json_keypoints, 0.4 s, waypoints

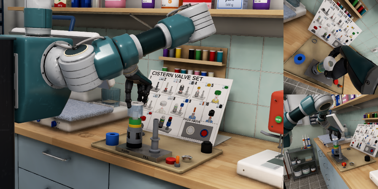R 489 -6 189, 2 1 -100, 100 0 2, 51, tips 15 12 124, 24 77 125, 6 79 125, -10 43 56, -22 42 51. Base. Camera -618 -881 469, 78 60 -17, 61 -79 4
{"arm": {"points": [487.0, -7.7, 308.6, 453.4, -5.9, 188.1, 524.2, -6.2, 189.1], "thumb": [14.6, 12.1, 124.2], "index": [23.6, 77.0, 125.3], "middle": [6.2, 78.8, 125.2], "ring": [-10.1, 43.3, 55.5], "little": [-21.8, 41.7, 50.7]}, "base": [0.0, 0.0, 0.000]}

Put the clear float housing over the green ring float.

{"arm": {"points": [486.5, -8.0, 275.3, 460.6, -6.2, 154.9, 516.4, -6.4, 155.8], "thumb": [17.7, 50.2, 114.3], "index": [21.7, 58.1, 121.4], "middle": [6.2, 59.8, 120.2], "ring": [-10.4, 42.8, 55.6], "little": [-21.3, 41.3, 51.5]}, "base": [-0.1, 0.0, 0.000]}
